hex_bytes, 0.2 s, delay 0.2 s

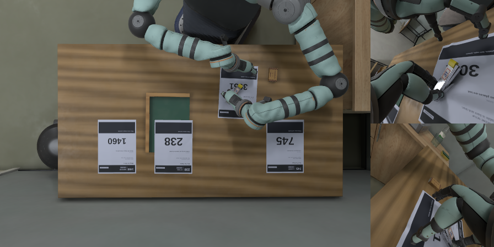R 233 1271 201, 0 100 0, 97 0 -23, 81, tips 13 -11 103, 18 89 104, 3 90 105. L 195 1290 88, 0 100 -1, 76 -1 -65, 10, tips 15 -24 105, 18 -47 106, 5 -47 104. Base. Camera 1313, 2 100 -1, 100 -2 0

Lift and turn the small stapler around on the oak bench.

8008008008008008000008008008008008008008008008008197EA800800800800FFF800800800800800800800800800800800800
